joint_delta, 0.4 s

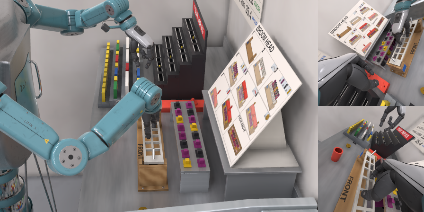R joints 51 11 -41 87 55 -80 -27, 510 -11 93, 1 0 -100, 31 95 0, 27, tips 15 17 124, 14 73 126, 6 45 63. L joints 50 51 -31 119 59 -84 21, 488 239 203, 0 0 -100, -90 43 0, 9, tips 15 -30 125, 15 -63 125, 6 -44 74. Torso joints 321. Base. Camera 461 -1185 899, 5 85 -52, 100 -5 2

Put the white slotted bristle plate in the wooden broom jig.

R503505492498506508501505t499497500i500504500m500500500 L500500500500500500500501t500500500i500499500m500500501 B500500500
